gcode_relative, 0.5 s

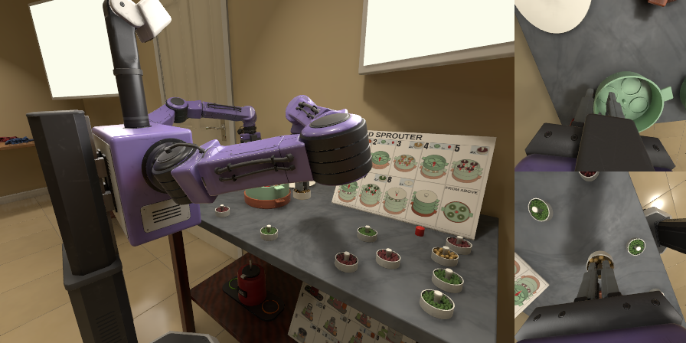R 419 -239 147, -1 -1 -100, -98 21 0, 11. L 629 285 112, 1 -9 -100, -98 19 -3, 26. Base. Camera -106 -715 396, 58 76 -28, 79 -61 -4

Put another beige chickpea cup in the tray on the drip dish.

T1 G91 G1 X18.8 Y120.8 Z3.1 A0.0 B0.0 C0.0 S0.3
T2 G91 G1 X5.7 Y17.1 Z-11.3 A2.4 B0.2 C-2.7 S26.5
